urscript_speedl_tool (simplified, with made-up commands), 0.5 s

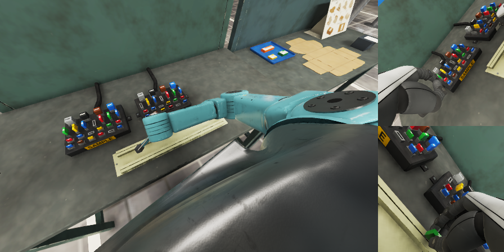R -120 479 286, 14 98 11, -49 -3 87, 4, tips 15 36 124, 24 55 126, 6 55 125. L -428 290 -7, 0 100 0, 21 0 -98, 0, tips 33 -78 95, 29 -110 121, 6 -40 64. Base. Camera 528, 0 84 54, 100 0 0

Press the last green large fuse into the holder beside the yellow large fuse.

right: speedl(in_tool([-0.001, 0.057, -0.060, -0.11, 0.02, -0.59]), a=5)
right: rq_move(255)
right: set_thumb([0.000, 0.000, 0.000])
right: set_index([0.000, -0.002, -0.001])
right: set_middle([0.000, 0.000, 0.000])
left: speedl(in_tool([0.000, 0.000, 0.000, 0.00, 0.00, 0.00]), a=5)
left: rq_move(255)
left: set_thumb([0.000, 0.000, 0.000])
left: set_index([0.000, 0.000, 0.000])
left: set_middle([0.000, 0.000, 0.000])
set_base([0.000, 0.000, 0.000])
